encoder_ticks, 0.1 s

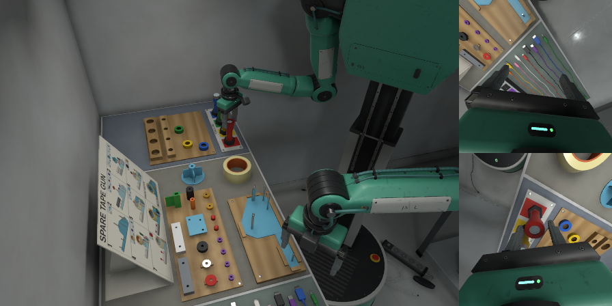R joints -22 -4 54 120 16 -103 45, 171 -515 114, 0 0 -100, 100 -6 0, 52. L joints 72 15 -87 74 74 -83 59, 652 33 253, 0 0 -100, 0 100 0, 110. Torso joints 930. Base. Camera 1105 118 929, -62 -42 -66, -57 82 1
1797,2002,2660,3413,2228,877,2559,52,2867,2222,1053,2885,2888,1104,2719,110,930,0,0,2048

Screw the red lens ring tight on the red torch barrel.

1719,2066,2593,3413,2302,912,2360,52,2867,2222,1053,2885,2889,1103,2719,110,930,0,0,2048
